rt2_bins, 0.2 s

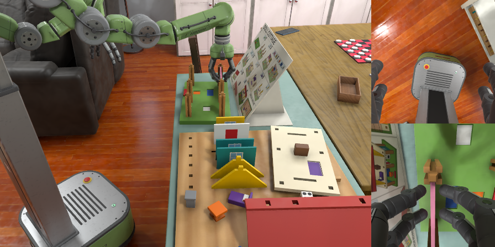R 619 -404 112, 0 0 -100, -68 74 0, 16, tips 18 -16 146, 18 16 146, -18 16 147, -18 -16 146. L 400 124 128, 0 0 -100, 17 -98 0, 126, tips 18 74 147, 18 -74 147, -18 -74 147, -18 74 147. Base. Camera -278 -1128 679, 56 60 -57, 71 -71 -4

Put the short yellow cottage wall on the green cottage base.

0 128 127 134 128 128 128 223 128 128 128 128 128 128 128 128 128 128 128 128 128 128 128 128 128 128 0 128 128 128 128 128 128 128 128 128 128 128 128 128 128 128
